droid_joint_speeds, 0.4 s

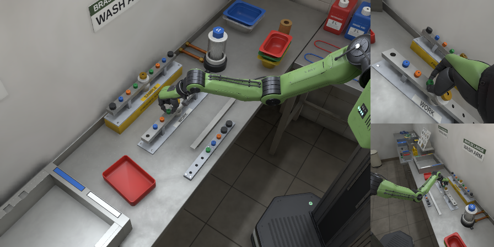R joints 36 19 67 -70 26, 658 -367 84, 0 0 -100, 85 -53 0, 5, tips 15 32 123, 18 59 125, 6 45 63, -10 43 56. Torso joints 776. Base. Camera 736 567 1183, -10 -61 -79, -99 14 1

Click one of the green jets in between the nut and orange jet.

[0.00, -0.01, -0.08, 0.08, 0.00, 1.00, 0.001, 0.005, -0.003, 0.002, -0.004, -0.002, 0.000, 0.000, 0.000, 0.000, 0.000, 0.000, 0.000, 0.000, 0.000, 0.000]
